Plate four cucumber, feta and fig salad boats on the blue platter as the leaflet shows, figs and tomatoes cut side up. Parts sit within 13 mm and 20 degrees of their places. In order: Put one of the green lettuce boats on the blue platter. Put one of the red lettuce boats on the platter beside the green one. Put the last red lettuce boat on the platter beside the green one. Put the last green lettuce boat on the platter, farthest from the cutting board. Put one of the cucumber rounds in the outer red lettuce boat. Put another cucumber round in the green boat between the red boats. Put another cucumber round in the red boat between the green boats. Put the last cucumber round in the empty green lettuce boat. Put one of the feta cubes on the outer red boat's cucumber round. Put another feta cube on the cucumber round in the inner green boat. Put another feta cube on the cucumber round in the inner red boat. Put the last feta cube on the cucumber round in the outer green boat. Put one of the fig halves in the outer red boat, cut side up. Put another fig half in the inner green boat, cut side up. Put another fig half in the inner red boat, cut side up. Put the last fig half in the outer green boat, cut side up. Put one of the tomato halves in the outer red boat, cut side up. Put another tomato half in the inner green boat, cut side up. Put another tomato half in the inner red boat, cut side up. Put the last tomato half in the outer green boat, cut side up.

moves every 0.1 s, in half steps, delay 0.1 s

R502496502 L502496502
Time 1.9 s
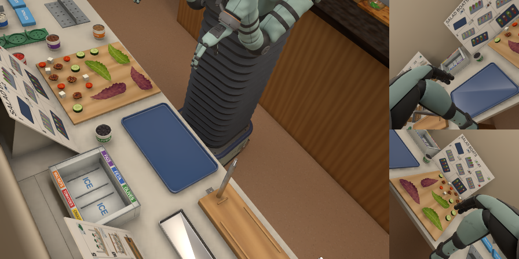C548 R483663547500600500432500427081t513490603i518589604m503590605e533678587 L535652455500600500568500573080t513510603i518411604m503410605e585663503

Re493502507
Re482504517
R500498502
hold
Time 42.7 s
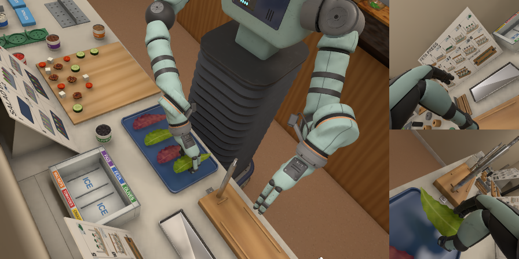C548 R531708397500600500560500420039t513512604i517563605m503564605e499640482 L570652344500600500568500573080t513510603i518411604m503410605e614658404

R496532503
R496540503498498502500
R501534504
R501522504
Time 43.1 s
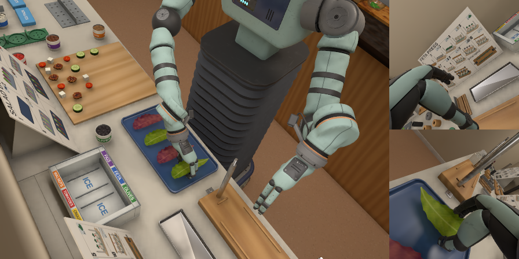C548 R531717397500600500560500420039t513512604i517563605m503564605e505644481 L570652344500600500568500573080t513510603i518411604m503410605e614658404

R501510504
hold
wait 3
R499496504
R499496506
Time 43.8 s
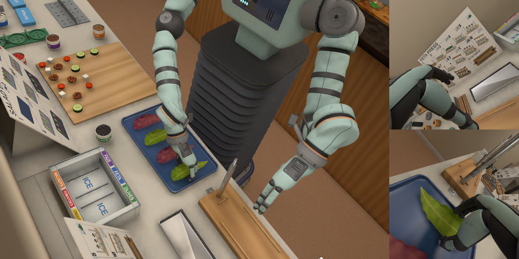C548 R531718397499600500560500420039t513512604i517563605m503564605e506645481 L570652344500600500568500573080t513510603i518411604m503410605e614658404

R499496506
hold
hold
Rt500503500i500497500
Rt500501500i500499500
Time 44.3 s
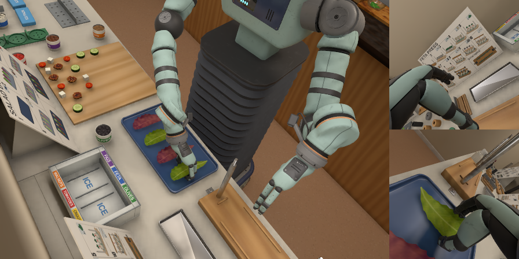C548 R530718398499600500560500420039t513512604i517563605m503564605e506645481 L570652344500600500568500573080t513510603i518411604m503410605e614658404

Rt500499500i500501500m500501500
Rt500499500i500501500m500502500
Rt500498500i500502500m500503500
Rt500498500i500502500m500503500
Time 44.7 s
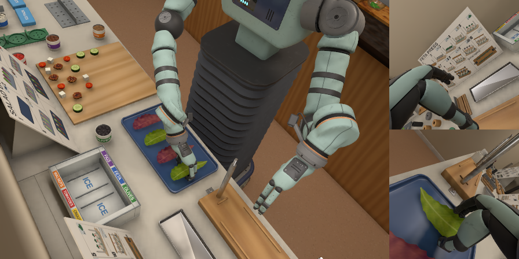C548 R530718398499600500560500420043t513510604i517565605m503566605e506645481 L570652344500600500568500573080t513510603i518411604m503410605e614658404

Rt500494500i500507500m500506500
Rt500494500i500508500m500507500
Rt500496500
hold
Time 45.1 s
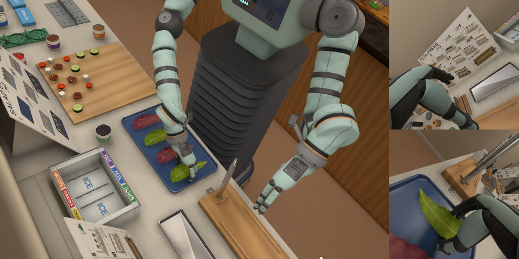C548 R530718398499600500560500420056t512505604i517573605m503573605e506645481 L570652344500600500568500573080t513510603i518411604m503410605e614658404

hold
Ri500501500
R501492504
R500476502500500498500
R497456505500502498500e465474499
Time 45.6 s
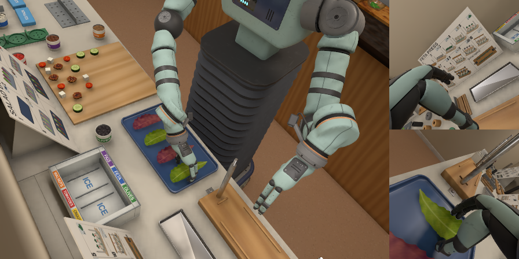C548 R530716398500600500560500420057t512504604i517574605m503574605e504644482 L570652344500600500568500573080t513510603i518411604m503410605e614658404

R484430513500510500500e435454510
R465416523500518500500e416444523
R433432542500526498500
R406458558502534498500
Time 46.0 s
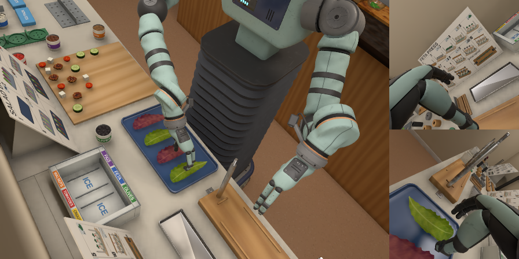C548 R522702402499600499549500413057t512504604i517574605m503574605e486633487 L570652344500600500569500573080t513510603i518411604m503410605e614658404

R392478564502538498500
R388492565502542498500
R388498565502544500500
R390498565500544500500
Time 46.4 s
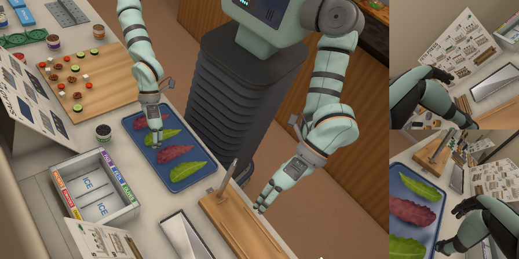C548 R500699414500600500524500403057t512504604i517574605m503574605e474630500 L570652344500600500569500573080t513510603i518411604m503410605e614658404

R388498565500546500500
R390498565500546500500
R390498565500546500500
R390498565502544502500
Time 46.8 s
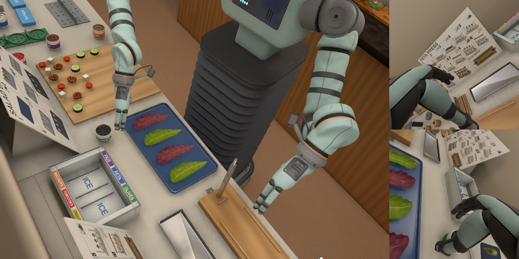C548 R472699430501600499484499401057t512504604i517574605m503574605e464630522 L570652344500600500569500573080t513510603i518411604m503410605e614658404

R390498563502542502500
R390498563500540500500e489488546
R396502560500536500500e491488538
R407508554500530502500e496494529
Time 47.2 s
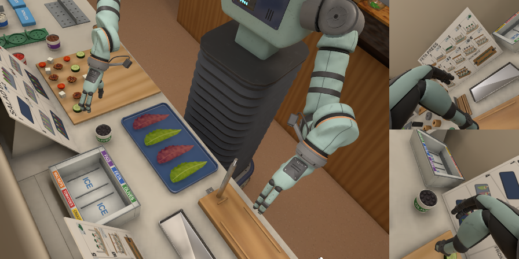C548 R451700442501600500458500409057t512504604i517574605m503574605e462628531 L570652345500600500569500573080t513510603i518411604m503410605e614658404

R435518540500520502500
R463526522500512500500
R485518510
hold
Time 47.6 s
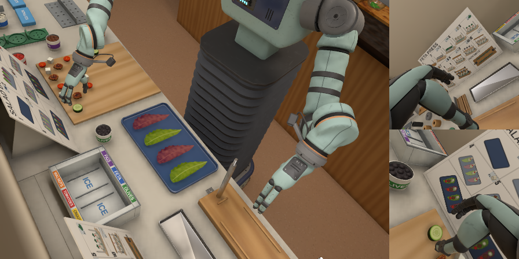C548 R438705449501600500446501416057t512504604i517574605m503574605e462628535 L570652345500600500568500573080t513510603i518411604m503410605e614658404

R502496500500500502500
hold
R502498502t500505500i500497500m500497500
R502508502t500507500i500495500m500495500
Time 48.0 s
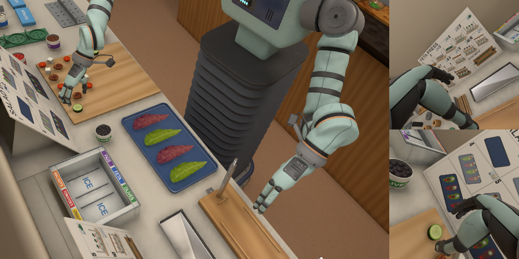C548 R438705449500600500446500416056t512505604i517573605m503573605e462629535 L570652345500600500568500573080t513510603i518411604m503410605e614658404

R502522502i500495500
R502534502t500502500i500499500m500500501
R502542500t500506500i500497500m500499500
R502536502t500501500m500498500
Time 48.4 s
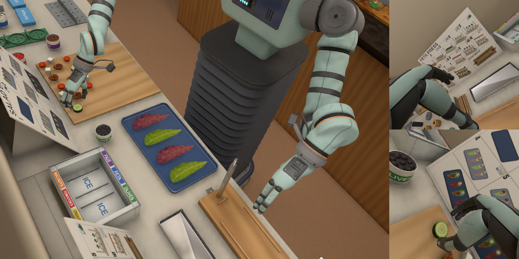C548 R438713449500600500446500416046t513511604i517569605m503570605e464634532 L570652345500600500568500573080t513510603i518411604m503410605e614658404

R502526502t500503500m500498500
R502514502t500499500m500498500
hold
hold
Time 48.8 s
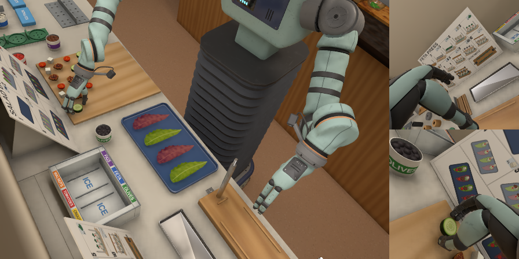C548 R438717449500600500446500416043t513512604i517567605m503567605e465636531 L570652345500600500568500573080t513510603i518411604m503410605e614658404

hold
hold
hold
R502496500
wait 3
Rt500505500i500495500m500495500
Rt500511500i500489500m500489500
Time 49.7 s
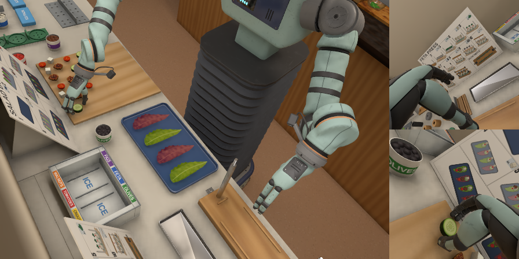C548 R438717449500600500446500416042t513512604i517567605m504567605e465636531 L570652345500600500568500573080t513510603i518411604m503410605e614658404

Rt500511500i500488500m500488500
Rt500502500i500499500m500499500
Rt501505499i500498499m500501499
Rt501506499
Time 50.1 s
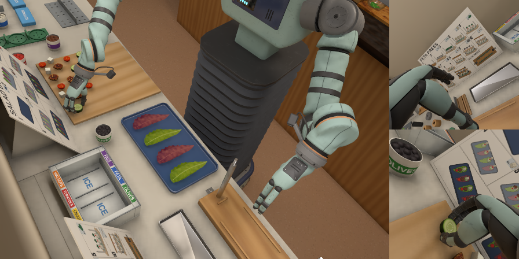C548 R438717449500600500446500416028t512518604i518559606m503559605e465636531 L570652345500600500568500573080t513510603i518411604m503410605e614658404

R500488502t501507499i500495499m500498499
R500472502t500504499i500496499m500498500
R510450501t500503499
R526430498
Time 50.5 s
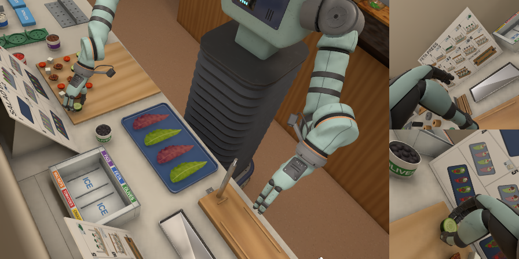C548 R438714449500600500446500416027t513520604i518559605m503560605e464635532 L570652344500600500568500573080t513510603i518411604m503410605e614658404

R554430494i500497500
R587448489t500505500
R607472488500500500500e502506498
R617488487t500506499i500496499m500498500e506518485
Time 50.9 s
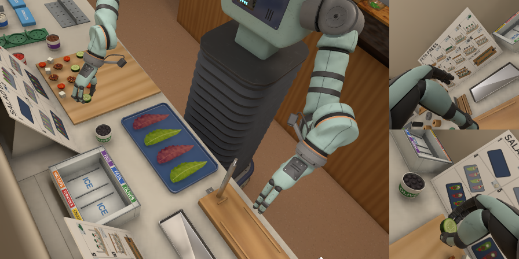C548 R452700447500600500446500416027t513520604i518559605m503559605e462631536 L570652345500600500568500573080t513510603i518411604m503410605e614658404

R619496484t500507499i500495499m500497500
R619500484
R613504487t501507499
R605512488500502500500
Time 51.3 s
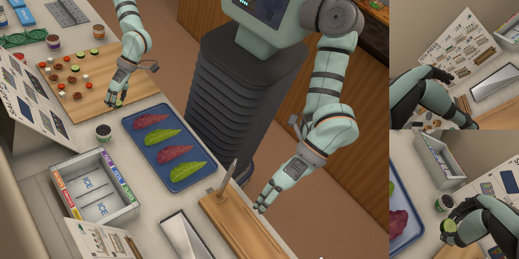C548 R478700443500600500445500416026t512520604i518558605m503559605e466639530 L570652344500600500568500573080t513510603i518411604m503410605e614659404

R580524492
R544534496
R518530499e511514490
R504512501
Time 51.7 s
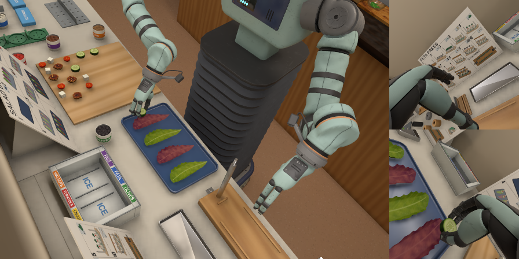C548 R493706442500600500445500417026t513520605i518558605m503559606e471646526 L570652344500600500568500573080t513510603i518411604m503410605e614659404

hold
hold
hold
R500506502
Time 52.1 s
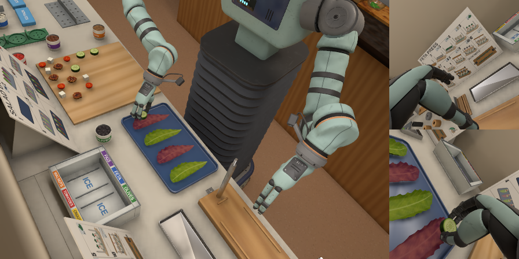C548 R493707442500600500445500417026t513520605i518558605m503559606e471646526 L570652344500600500568500573080t513510603i518411604m503410605e614659404

R500518502
R503528504
R501534504
R500528502
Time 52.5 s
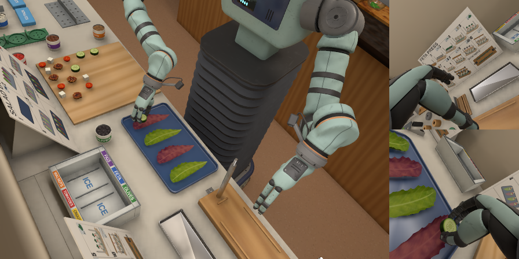C548 R493714442500600500445500417026t513520605i518558605m503559606e473649526 L570652344500600500568500573080t513510603i518411604m503410605e614659404

R500520502
hold
R502500502
hold
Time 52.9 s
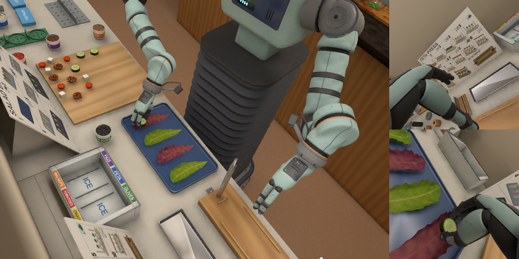C548 R493717442500600500445500417026t513520605i518558605m503559606e474651526 L570652344500600500568500573080t513510603i518411604m503410605e614659404

hold
R500498502t500505499i499497499
R500500502t500502500i500499500m500499500
Rt500499500i500501500m500501500
Rt500499500i500501500m500502500
Rt500498500i500502500m500502500
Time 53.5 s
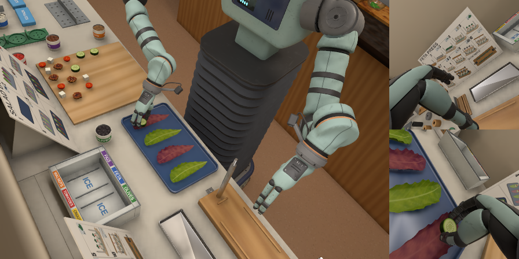C548 R493717442500600500445500417029t513519605i518560605m503560606e474651525 L570652344500600500568500573080t513510603i518411604m503410605e614659404

R500494502t500498500i500503500m500503500
R500478502t500496500i500504500m500504500
R499458504t500497500i500502500m500503500
R486436514500502498500i500501500e473464512
